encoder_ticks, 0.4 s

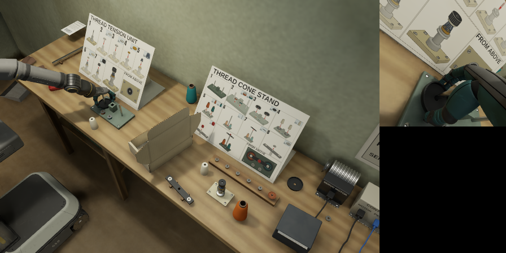R joints 43 32 12 96 17 18 -35, 528 -258 26, 0 -2 -100, 97 -26 1, 53, tips 12 6 104, 20 72 105, 5 71 105. Torso joints 470. Base. Camera -24 -1200 1108, 49 40 -78, 63 -78 0
2536,2415,2182,3136,2240,2248,1655,53,12,6,104,20,72,105,5,71,105,470,0,0,2048

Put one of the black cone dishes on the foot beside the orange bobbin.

2534,2409,2180,3136,2239,2254,1658,57,12,4,104,20,74,105,5,73,105,470,0,0,2048
